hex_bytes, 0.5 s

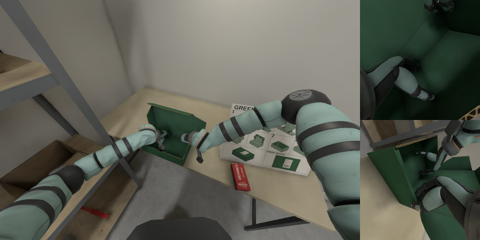R 56 532 379, 33 81 48, -90 10 43, 15, tips 13 24 105, 21 50 106, 4 51 105. L -92 596 410, 0 100 -1, -40 -1 -92, 70, tips 13 2 104, 18 -80 106, 4 -81 105. Base. Head -3 39. Camera 614, 0 71 71, 100 -1 0

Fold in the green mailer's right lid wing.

7F77FD7E780080080041A7FF7348027DF8E48027F38EF8088017FD88280080080021E800800800800800800800800800800800800800800
